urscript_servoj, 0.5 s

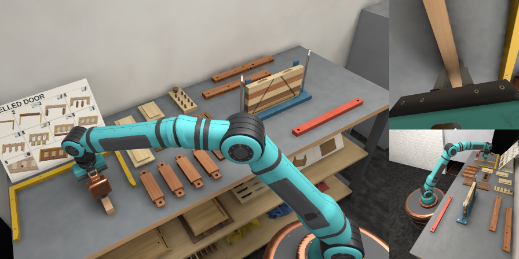R joints -58 33 69 0 78 -132, 542 771 18, 0 0 -100, 18 -98 0, 26. Base. Camera -309 616 915, 72 -22 -66, -35 -93 -8
servoj([-1.0126, 0.5695, 1.2091, 0.0010, 1.3579, -2.3116])
rq_move(195)
set_base([0.000, 0.000, 0.0000])

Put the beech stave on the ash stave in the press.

servoj([-1.0056, 0.5283, 1.1850, -0.0010, 1.4215, -2.2916])
rq_move(255)
set_base([0.000, 0.000, 0.0001])
